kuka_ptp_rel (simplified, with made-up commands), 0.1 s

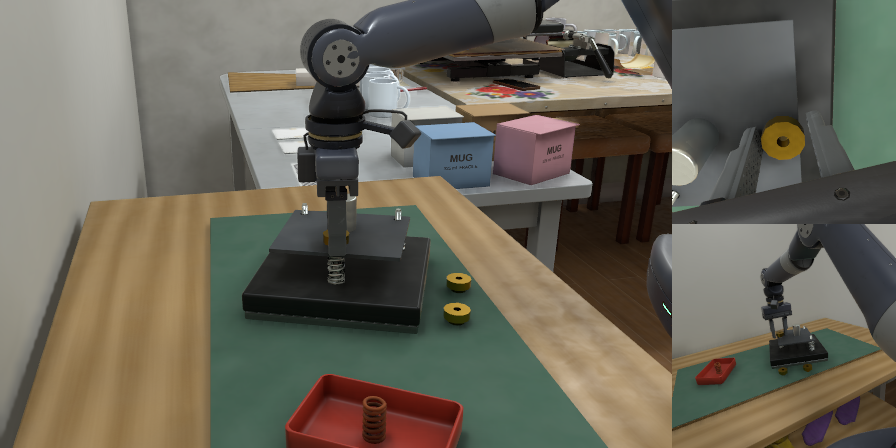R joints -21 52 51 0 77 -171, 611 214 109, 0 -1 -100, -22 98 -1, 40. Torso joints 535. Base. Camera 465 999 444, 17 -91 -37, -98 -18 0

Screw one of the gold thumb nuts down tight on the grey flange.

PTP_REL {A1 0.01, A2 0.05, A3 -0.09, A4 -0.02, A5 0.08, A6 -0.12}
GRIP(0.0)
